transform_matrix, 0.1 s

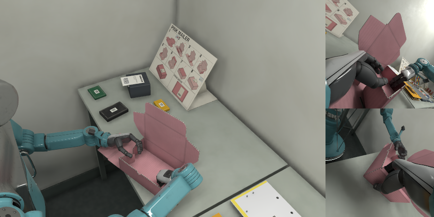R 576 -131 27, 17 5 -98, -31 95 -1, 12, tips 15 37 124, 21 64 125, 4 64 125. L 523 57 78, 9 -99 -6, -99 -8 -13, 24, tips 15 -27 125, 21 -66 126, 4 -67 125. Base. Camera 224 -706 1037, 37 65 -66, 87 -49 0
right matrix: -0.935 -0.312 0.169 0.576 -0.308 0.950 0.048 -0.131 -0.175 -0.007 -0.985 0.027; gripper: 0.012; thumb: 0.015 0.037 0.124; index: 0.021 0.064 0.125; middle: 0.004 0.064 0.125
left matrix: -0.124 -0.988 0.088 0.523 -0.075 -0.079 -0.994 0.057 0.989 -0.130 -0.064 0.078; gripper: 0.024; thumb: 0.015 -0.027 0.125; index: 0.021 -0.066 0.126; middle: 0.004 -0.067 0.125
base: 0.000 0.000 0.000

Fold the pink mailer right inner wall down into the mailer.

right matrix: -0.935 -0.312 0.168 0.577 -0.308 0.950 0.048 -0.130 -0.174 -0.006 -0.985 0.026; gripper: 0.000; thumb: 0.018 0.065 0.111; index: 0.020 0.046 0.118; middle: 0.004 0.053 0.120
left matrix: -0.118 -0.989 0.088 0.523 -0.070 -0.080 -0.994 0.057 0.991 -0.124 -0.060 0.072; gripper: 0.027; thumb: 0.009 -0.025 0.124; middle: 0.003 -0.067 0.125
